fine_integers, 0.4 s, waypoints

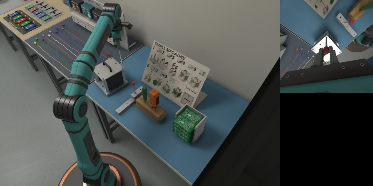R 622 210 326, 0 -1 -100, -68 -73 0, 19. Base. Camera -100 -608 1142, 47 45 -76, 62 -78 -8
62224,21031,32618,29195,-11457,37,1853,0,0,0

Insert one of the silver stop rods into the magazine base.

63031,28025,31280,29259,-11444,3,0,-14,-3,-1
